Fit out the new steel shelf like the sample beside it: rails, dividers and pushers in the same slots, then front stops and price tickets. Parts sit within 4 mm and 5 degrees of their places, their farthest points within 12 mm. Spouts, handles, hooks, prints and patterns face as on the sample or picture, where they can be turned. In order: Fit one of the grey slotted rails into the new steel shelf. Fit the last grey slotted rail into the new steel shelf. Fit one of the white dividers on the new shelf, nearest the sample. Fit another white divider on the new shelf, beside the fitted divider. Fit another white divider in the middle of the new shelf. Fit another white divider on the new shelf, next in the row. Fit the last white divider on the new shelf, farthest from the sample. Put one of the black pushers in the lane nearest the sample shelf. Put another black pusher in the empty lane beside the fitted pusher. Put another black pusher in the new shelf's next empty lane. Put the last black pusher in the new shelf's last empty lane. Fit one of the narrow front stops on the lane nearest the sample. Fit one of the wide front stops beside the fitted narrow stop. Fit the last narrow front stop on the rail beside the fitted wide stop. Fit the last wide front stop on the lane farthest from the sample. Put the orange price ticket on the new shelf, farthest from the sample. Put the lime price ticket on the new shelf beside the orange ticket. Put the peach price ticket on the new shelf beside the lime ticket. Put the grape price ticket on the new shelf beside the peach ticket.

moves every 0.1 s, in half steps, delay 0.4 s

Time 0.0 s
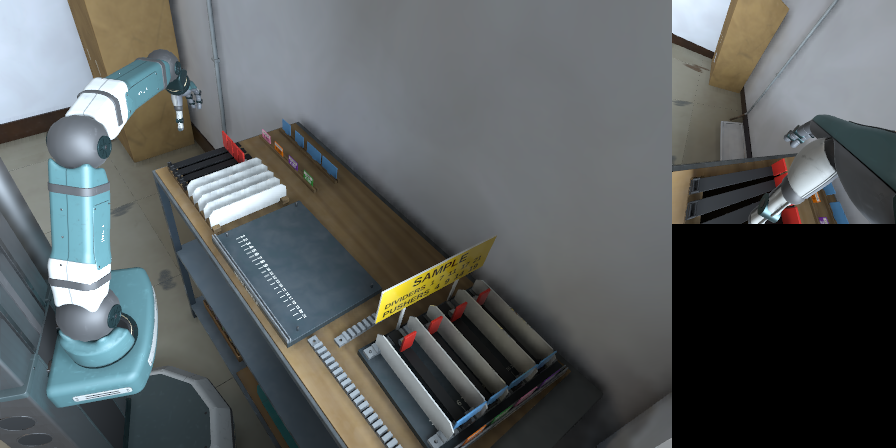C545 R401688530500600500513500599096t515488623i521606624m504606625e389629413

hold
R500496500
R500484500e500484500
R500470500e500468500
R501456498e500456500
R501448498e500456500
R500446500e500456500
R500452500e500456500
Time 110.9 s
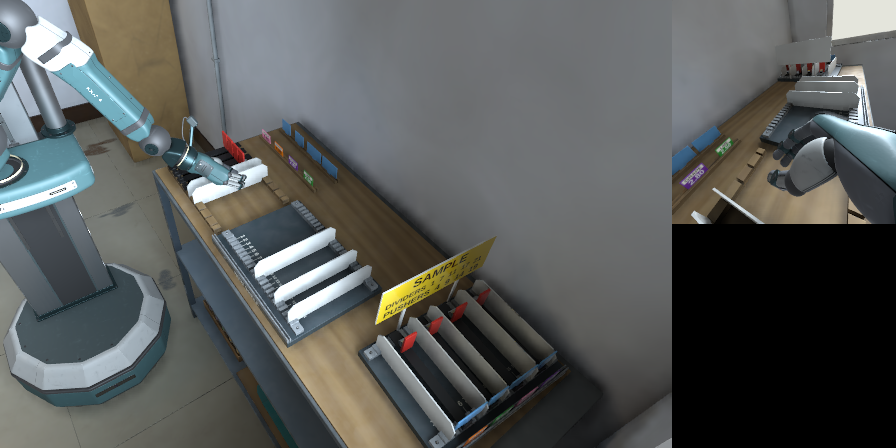C545 R439709494547566559570514430015t515532624i524562625m507562625e338604476

hold
hold
hold
hold
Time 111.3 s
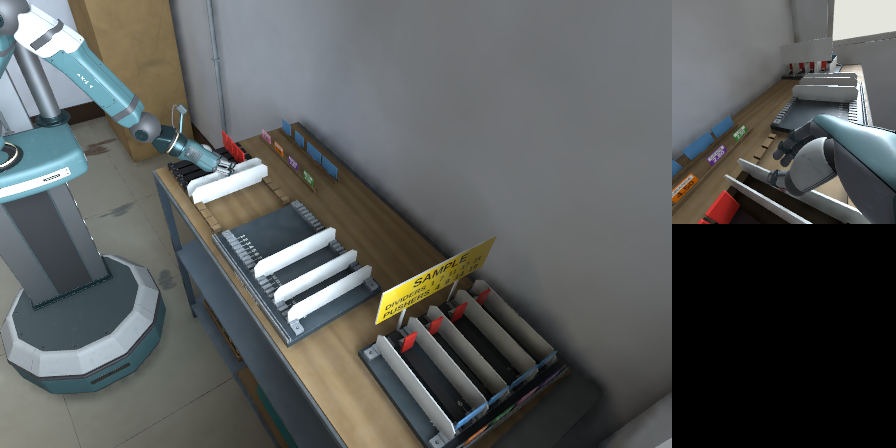C545 R431708504547566559570513430015t515532624i524562625m507562625e330604488

hold
hold
hold
hold
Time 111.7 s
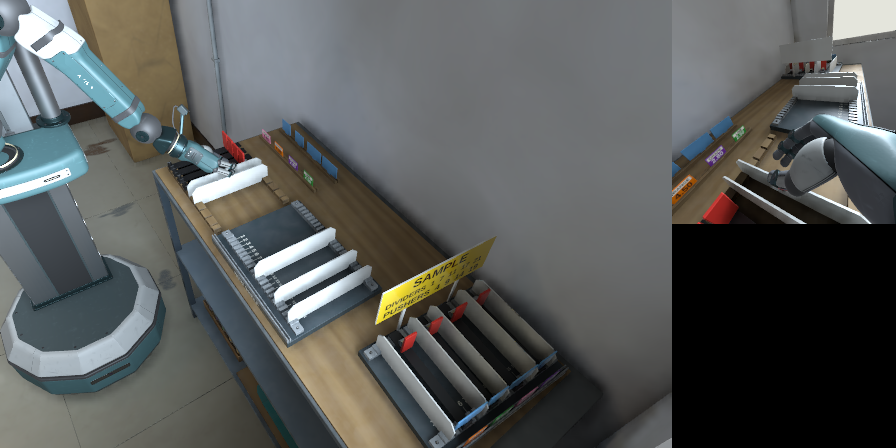C545 R432709503547566559570513430015t515532624i524562625m507562625e330604487

R500528500500500500500
R499554502
R500568503
R500560503
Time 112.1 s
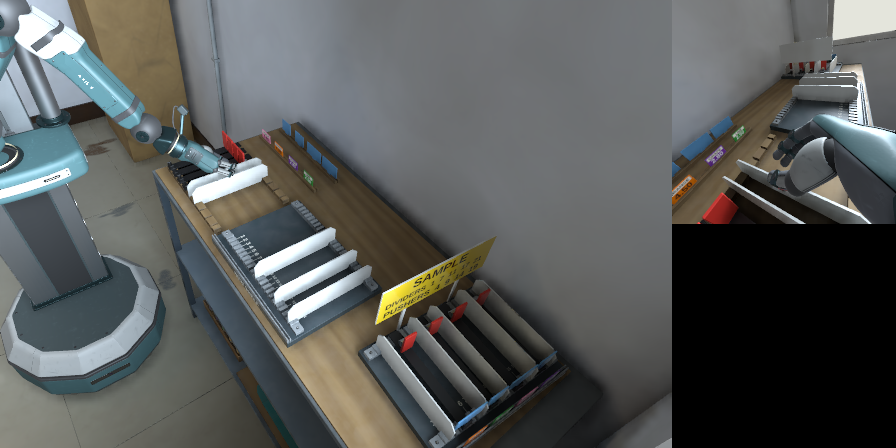C545 R432709503547566559570513430015t515532624i524562625m507562625e330604487

R499538502
hold
hold
hold
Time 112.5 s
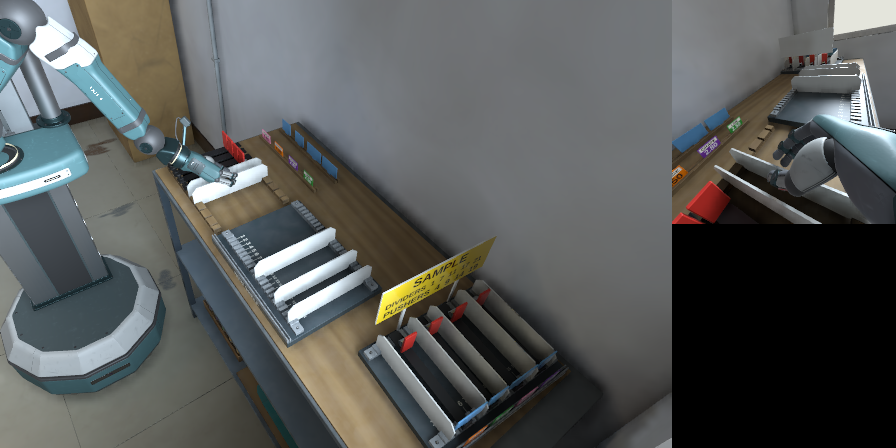C545 R432719504547566559570513430015t515532624i524562625m507562625e336609488

hold
Rt500504500i500495500m499495500
hold
Rt500504500i500494500m500495500
Rt500504500i500494500m500495500
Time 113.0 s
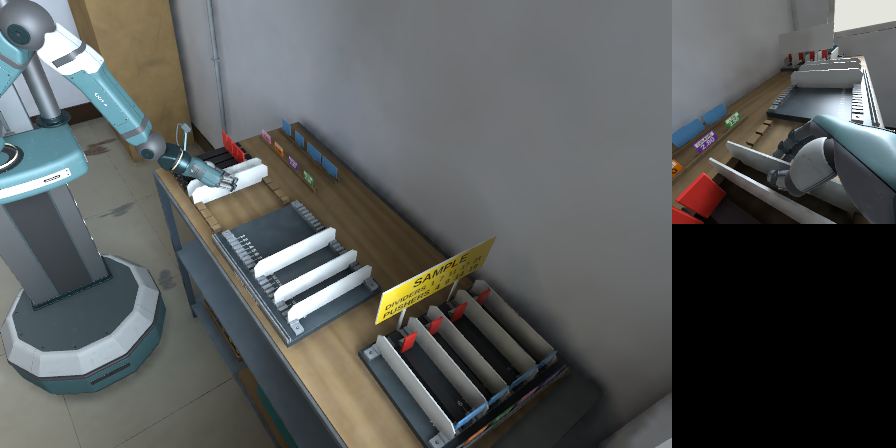C545 R432722504547566559570513430015t515532624i524562625m507562625e339611488

Ri500494500m500495500
Rt500504501i500495500m500494500
Rt500503499i499498499m500498499
Rt501509496i499496498m500497497
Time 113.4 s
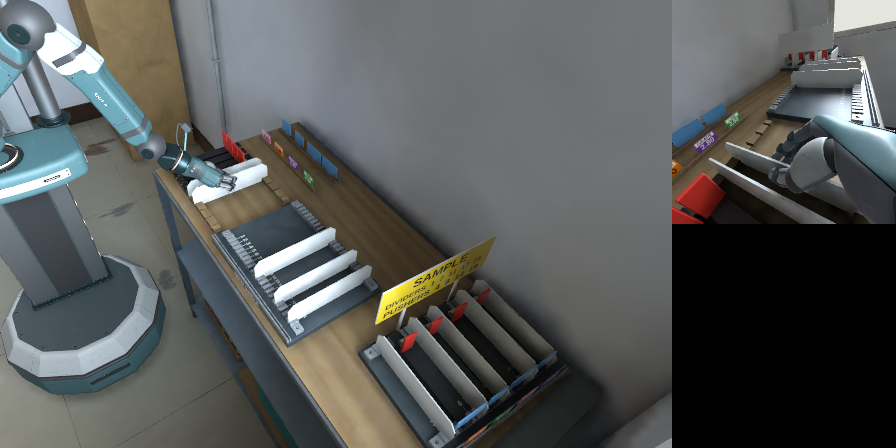C545 R432722504547566559570513430004t516537624i524555626m506556626e339611488

Rt501515494i498494497m499494496
R500500500t501515494i498494497m499493496
Rt501515495i498493497
hold
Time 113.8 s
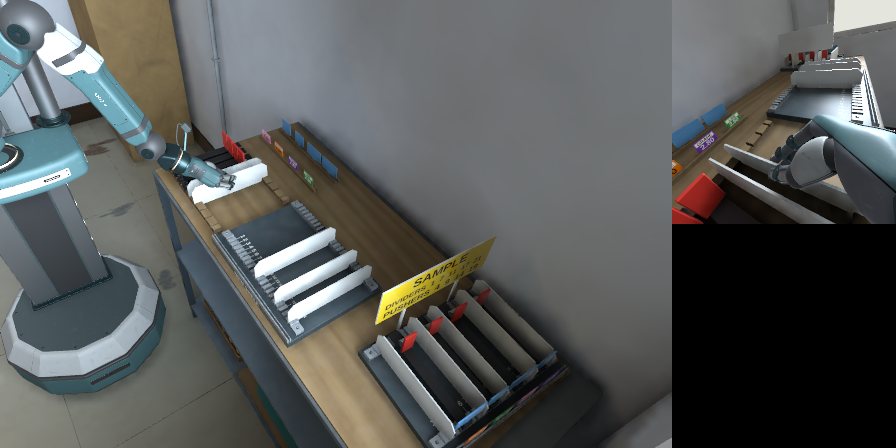C545 R431722504547566559570513430001t515537625i524552626m507554626e339611488

Rt502514495
hold
hold
R501472498
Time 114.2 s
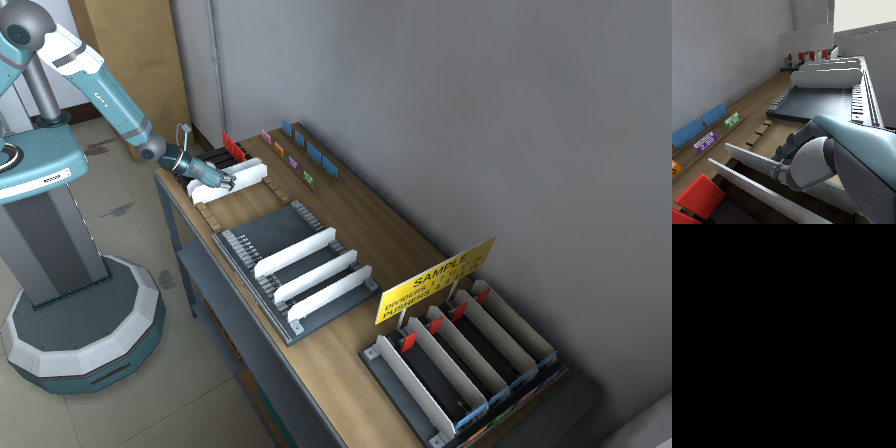C545 R432722504547566559570513430000t515539624i523552625m506553625e339611488

R505446494
R520436472497502497500
R539448449495506496500
R555472432494508495500
R560488423494510495500
R562498417493510492500
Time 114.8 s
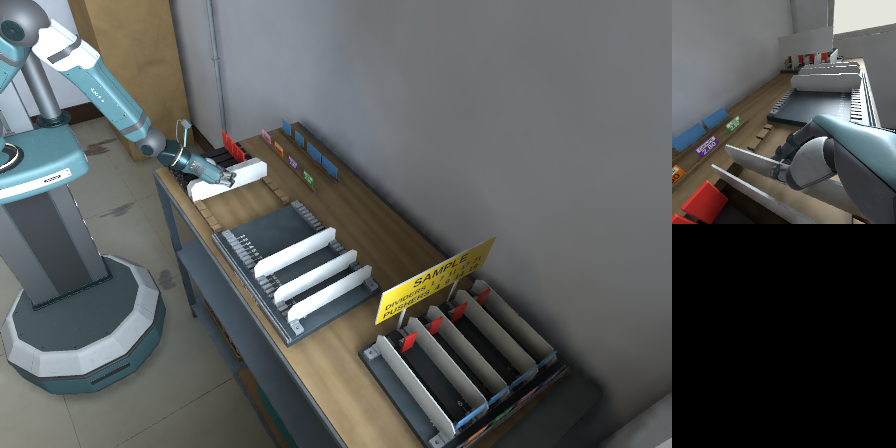C545 R432717503547566559570513430000t515539624i524553625m506553625e336609488

R562502417493510492500
R562502417493510492500
R561502415495510493500
R562502414496510492500
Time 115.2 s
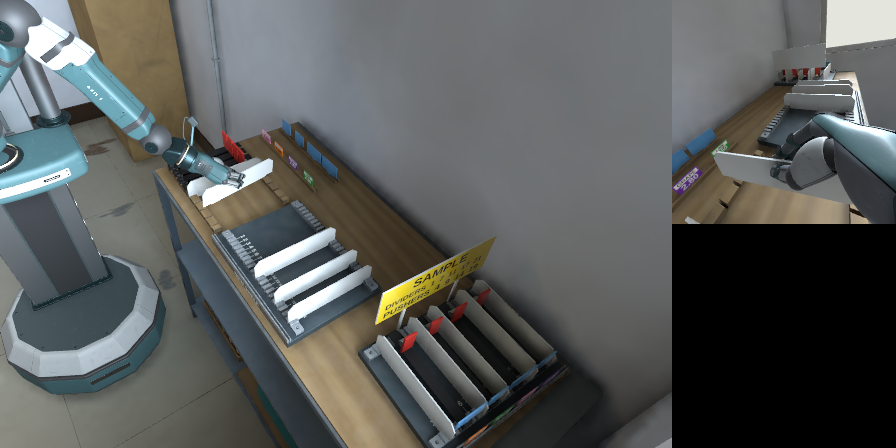C545 R442710490552567554567508426000t515540624i524553625m506553625e336609483

R562502414496510492500
R562502414496510492500
R560500417496510492500
R552500426497508495500
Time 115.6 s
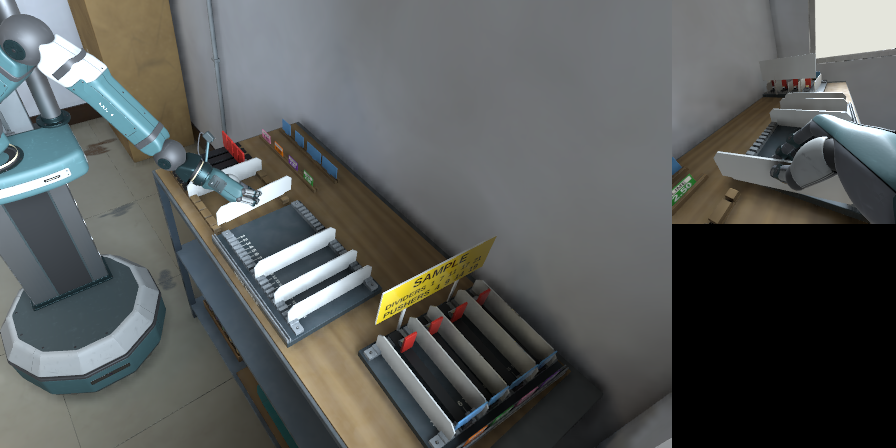C545 R456710473559566547561502421000t515540624i524553625m506553625e343616477

R541500443497506495500
R523500465
hold
hold
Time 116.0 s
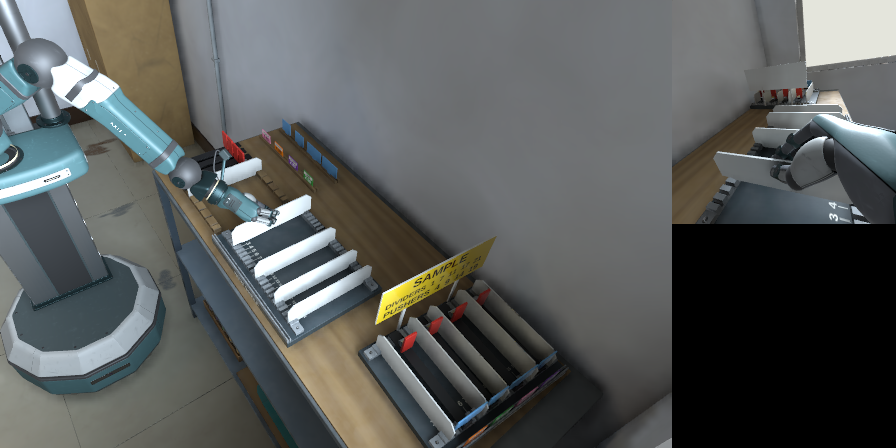C545 R470711454566564540555496417000t515540624i524553625m506553625e352627470

hold
hold
hold
hold
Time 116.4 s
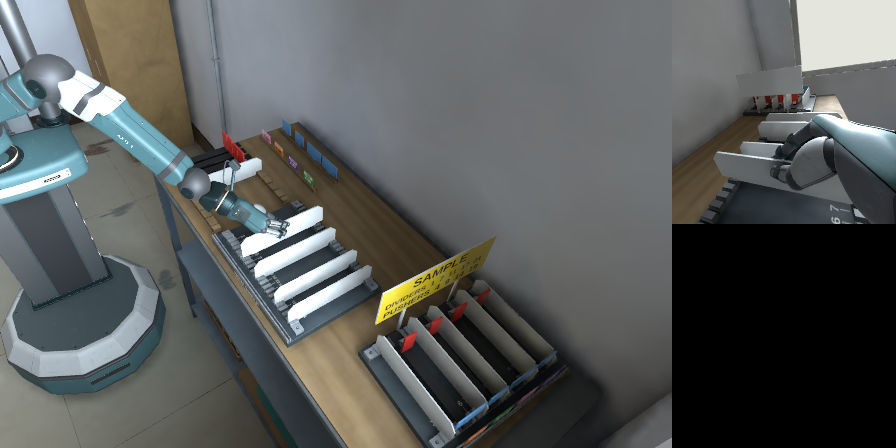C545 R475711448567563538553494416000t515540624i524553625m506553625e353630468

R498508499498500499500
R500516497497500497500
R501516498497500497500
R501510498
R500508500
R500510500500500500500
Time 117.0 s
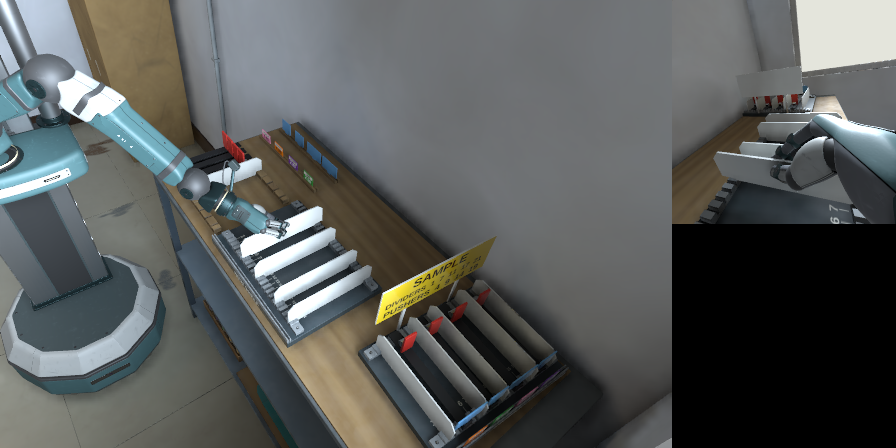C545 R475712448568563538553493416000t515540624i524553625m506553625e354631468

R502512501502500504500
R501512498502500507500
R501510498502500507500
hold
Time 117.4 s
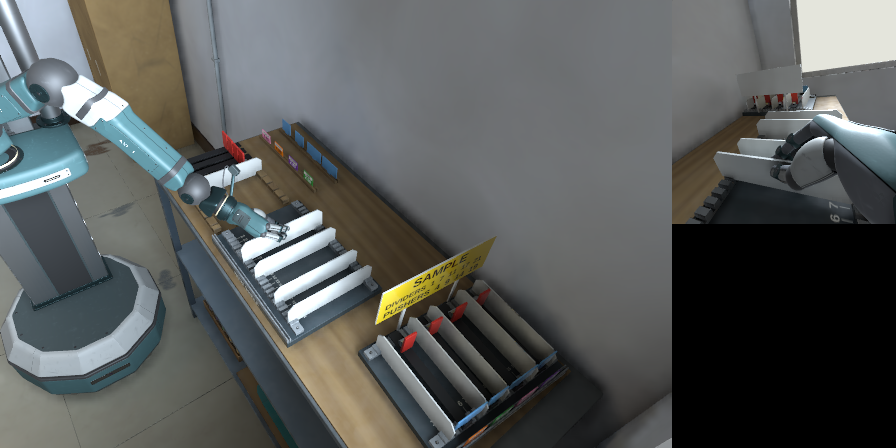C545 R475714448568563537553492416000t516540624i524553625m506553625e355632467

R500510500t500512495i498491496
hold
R500512500t500515494i498490496m499492496
R500516500t501521491i497488495m499489495
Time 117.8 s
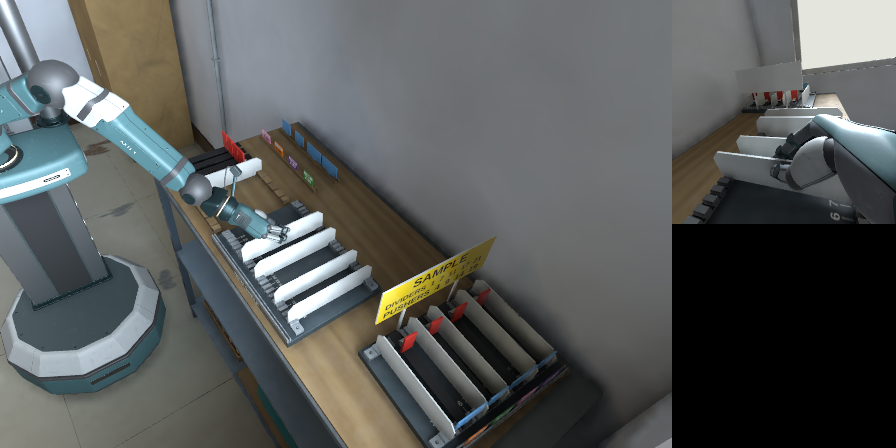C545 R475715448567564538554494416000t516540623i524553625m506553625e355633467

R500522500t501522491i496487495
R500526500t501522490
R500520500i496487494m500489494
R499516502
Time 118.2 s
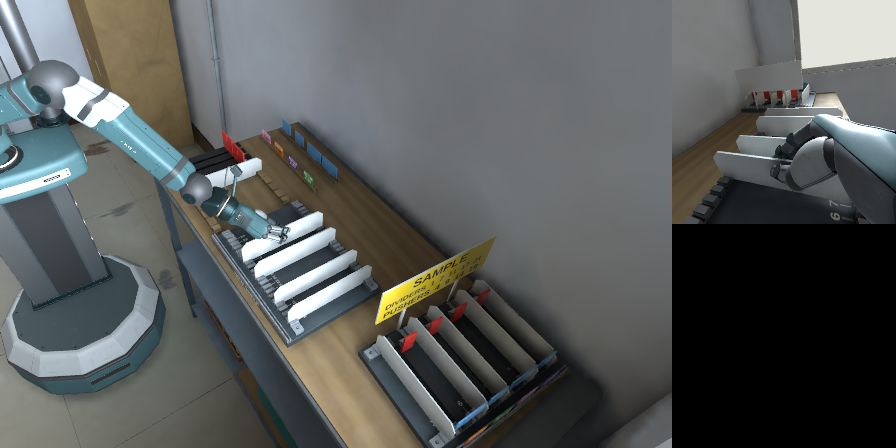C545 R475715448566564538554494416000t516540623i524552625m506553625e355633467

R499516502m499489494
hold
hold
hold
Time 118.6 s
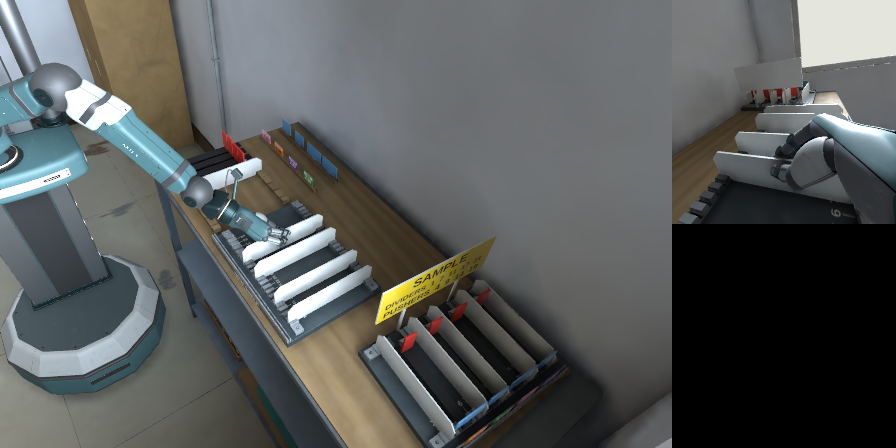C545 R475718448567564538554494416000t516541623i524553626m507553625e356634467

R500512500t500511496i498493497m499494497
R500508500t501500500i500499500m501500500
R500504500t500498500i500502500m500502500
R500496500t500496500i500504500m500504500
R500468500t499493500i500509500m500508500
R497440503t498492501i499507500m499507500
R481436520500498503500t498496501m499504500
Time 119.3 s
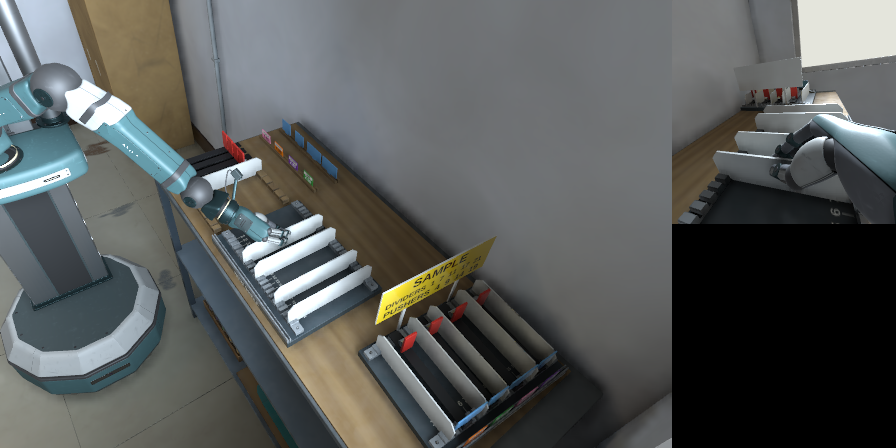C545 R475718448566565538554495416000t517540623i525554626m508554625e356634467

R463452545502494504500i499501500
R448474564503492505500
R441494576503492505500i500499500
R436506579505492507500
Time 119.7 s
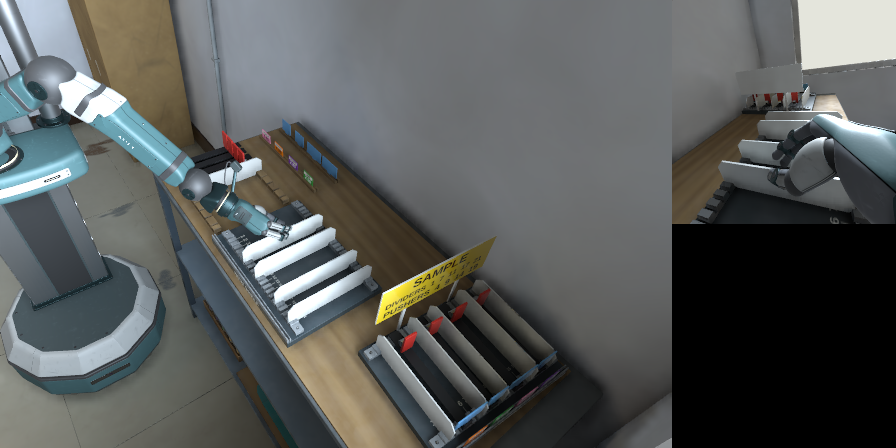C545 R475710448566565538554495416014t516532624i524562626m507562625e354631468

R436508582504490508500
R436506582504490508500
R438506583505490507500
R436508585507490508500
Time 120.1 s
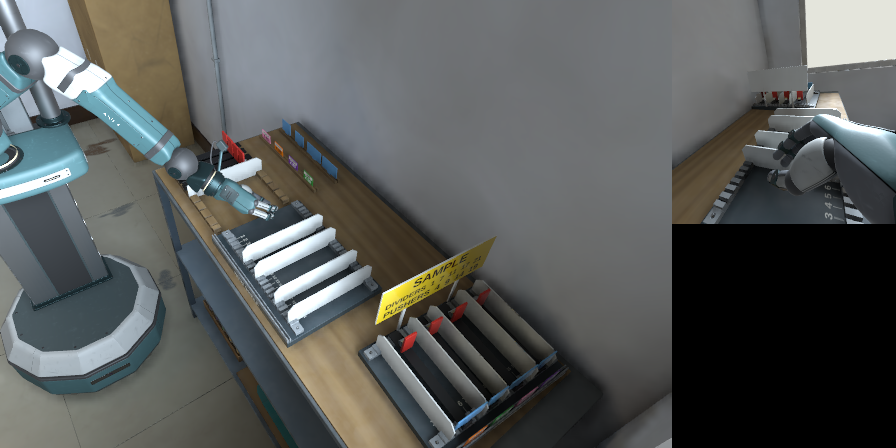C545 R464706462562566543558499419015t515532624i524562626m506562625e346620473

R439508582507490508500
R445506571505490507500
R456504557503492505500
R475504534
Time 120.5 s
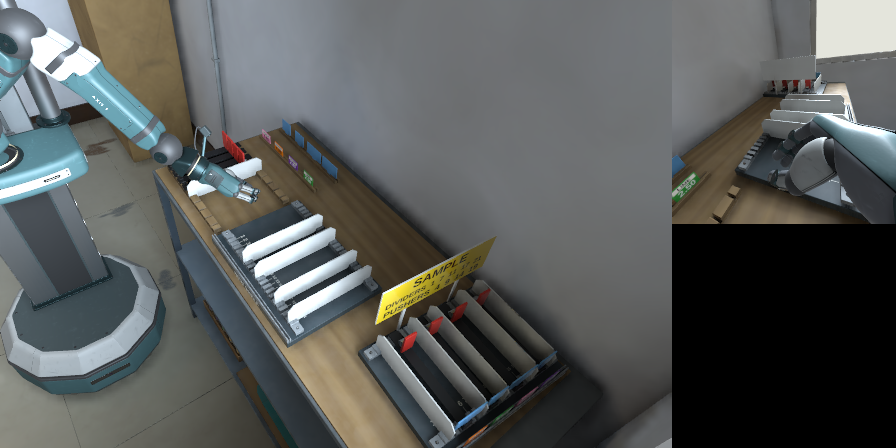C545 R448708480554568550564505423015t515532624i524561626m506562625e338610480

R493502515
R501500506502500501500
hold
hold
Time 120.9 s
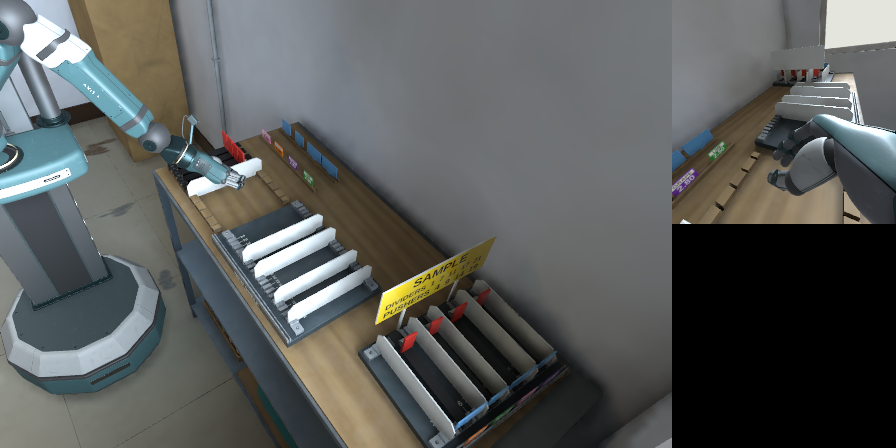C545 R439709492549568554567509427015t515532624i524561626m506562625e334607484

hold
B499500500
B490500500
B475500500
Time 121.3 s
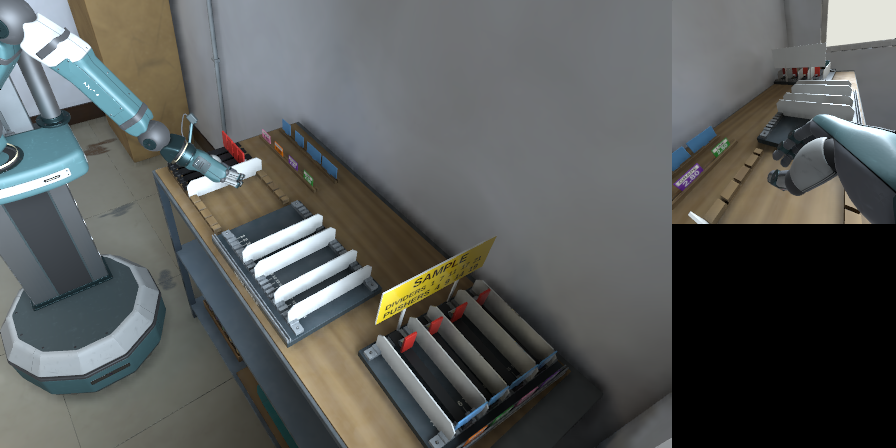C545 R439709493549568554567510427015t515532624i524561626m506562625e334607484

B460500499
B453500499
B456500499
B468500499
B485500500
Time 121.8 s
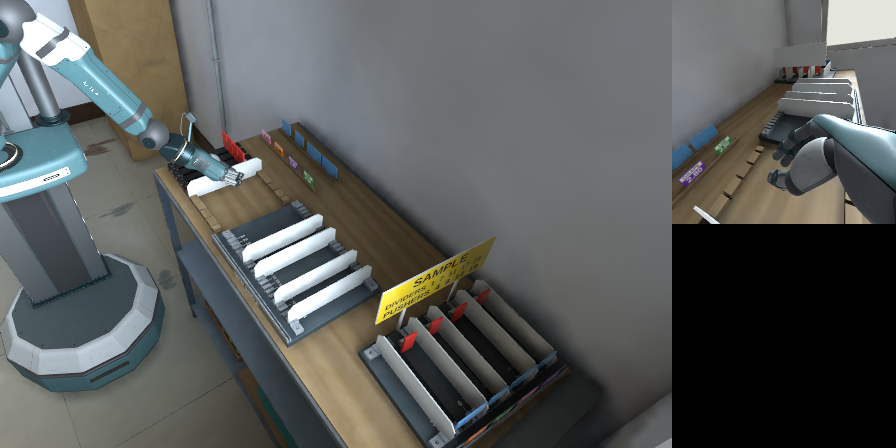C545 R436709498549568555567510427015t515532624i524561626m506562625e328607491

hold
hold
hold
hold
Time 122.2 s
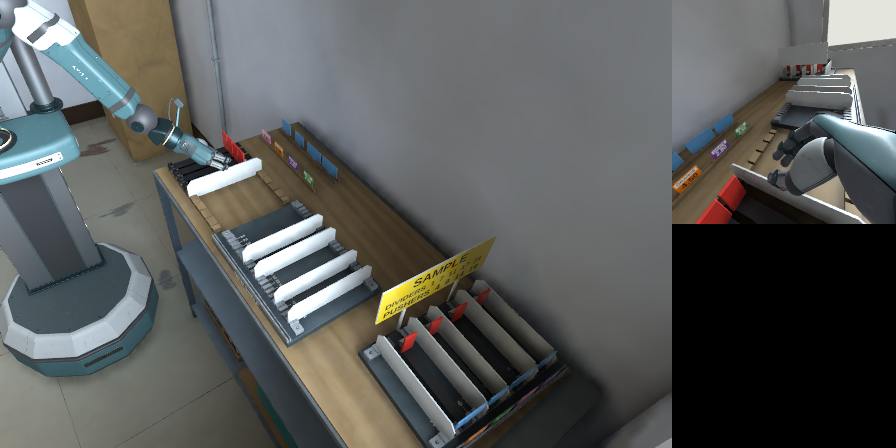C545 R426709510549568554567510427015t515532624i524561626m506562625e321607501

hold
hold
hold
hold
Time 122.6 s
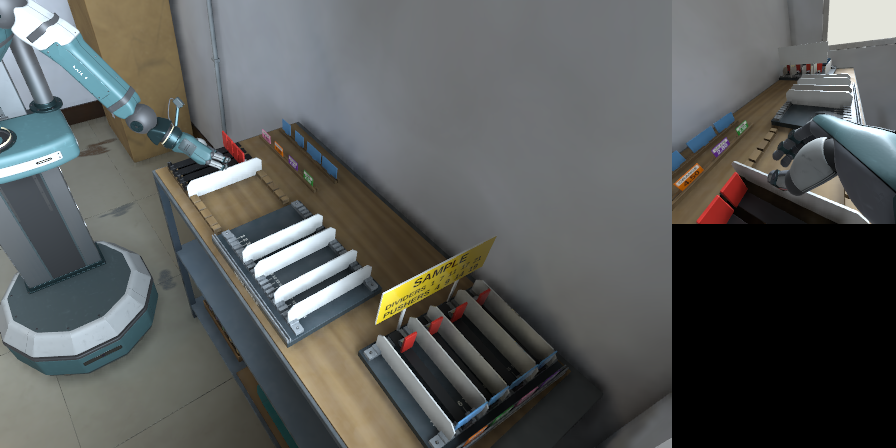C545 R426709510549568554567510427015t515532624i524561626m506562625e320607502

hold
R500526500
R500554500
R503568500
R503560500
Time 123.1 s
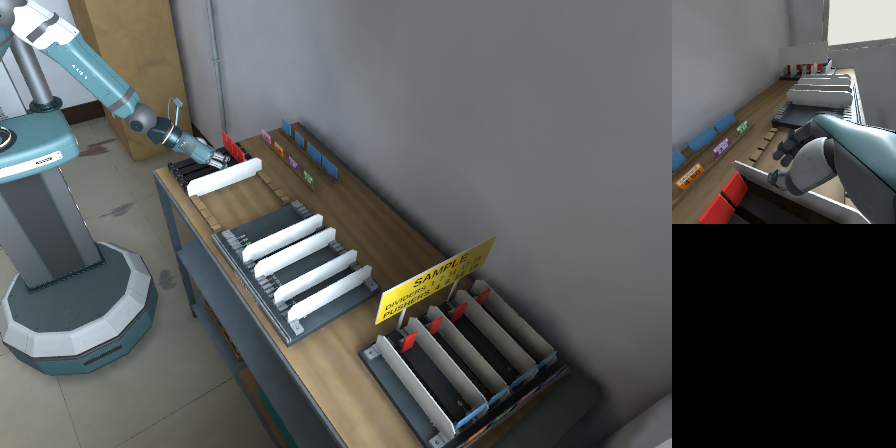C545 R426709510549568554567510427015t515532624i524561626m506562625e320607502

R498536499
R498512499
hold
hold
